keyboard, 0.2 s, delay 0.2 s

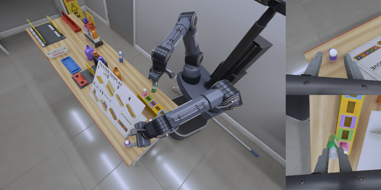R 111 642 485, 0 100 0, -61 0 -79, 19. L -27 697 151, -59 80 -10, -17 0 99, 46. Base. Camera 841, 4 85 52, 100 -5 0

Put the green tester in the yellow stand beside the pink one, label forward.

R> a12 f11 s8 e11 x6
